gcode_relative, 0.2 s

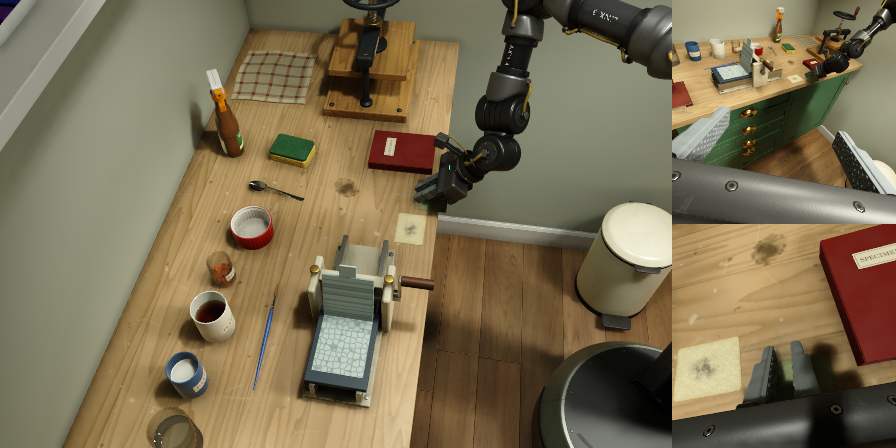R 354 -616 16, 49 -49 -72, -71 -71 0, 16. L 445 73 331, 8 -92 -39, -100 -7 -4, 110. Camera 924 24 1068, -28 -52 -81, -83 55 -7

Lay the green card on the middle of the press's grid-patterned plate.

T1 G91 G1 X-4.3 Y4.3 Z7.9 A-0.2 B-0.2 C0.0 S50.2
